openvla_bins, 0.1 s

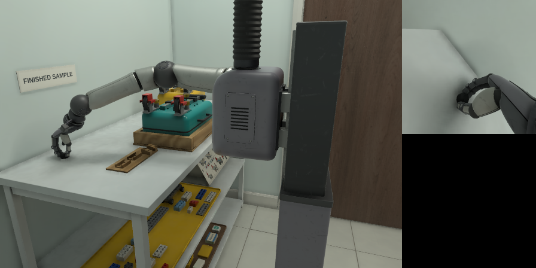R -480 69 1029, 2 95 31, -94 -9 33, 17, tips 13 25 104, 21 55 105, 6 54 105, -8 34 49. Base. Camera 1153, -1 -95 -31

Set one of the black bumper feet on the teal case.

131 121 129 128 127 128 9 128 128 128 128 128 128 128 128 128 128 128 128 128 128 128
